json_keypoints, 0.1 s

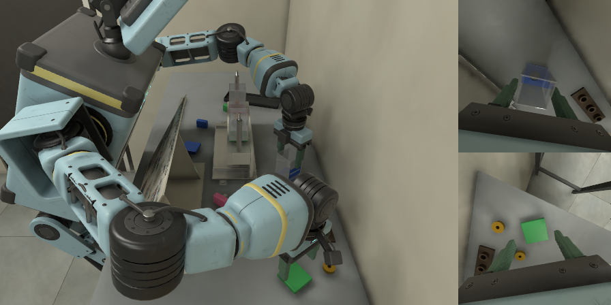R 540 -346 65, 0 0 -100, -81 -59 0, 78. L 576 24 73, 1 0 -100, 60 -80 0, 65. Base. Camera 389 -760 690, 0 80 -60, 100 0 0
{"right": {"points": [540.1, -346.1, 185.0, 579.5, -317.2, 65.0, 501.0, -375.0, 64.9]}, "left": {"points": [574.8, 23.5, 193.4, 601.3, -10.2, 73.5, 550.2, 58.3, 73.4]}, "base": [0.0, 0.0, 0.000]}

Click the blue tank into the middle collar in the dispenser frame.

{"right": {"points": [540.3, -346.1, 184.8, 579.7, -317.2, 64.9, 501.1, -375.1, 64.8]}, "left": {"points": [575.1, 23.8, 193.4, 595.9, -2.8, 73.4, 555.9, 51.2, 73.4]}, "base": [-0.2, 0.2, 0.000]}
